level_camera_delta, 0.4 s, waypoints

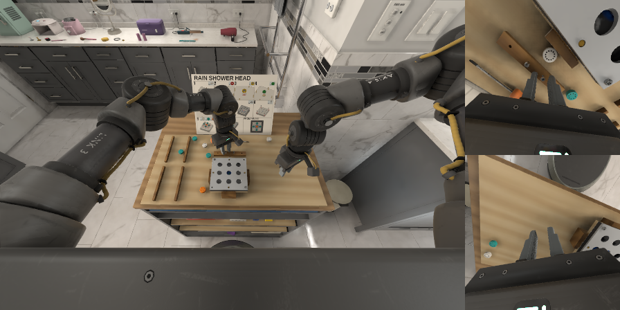R 201 515 293, 0 100 -1, -84 0 -54, 22. L -32 605 459, 0 100 0, -85 0 -53, 22. Base. Head 0 54. Camera 648, 0 81 58, 100 0 0

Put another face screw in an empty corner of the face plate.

R500500500500500500500 L500500500500500500478 B500500499 E501499
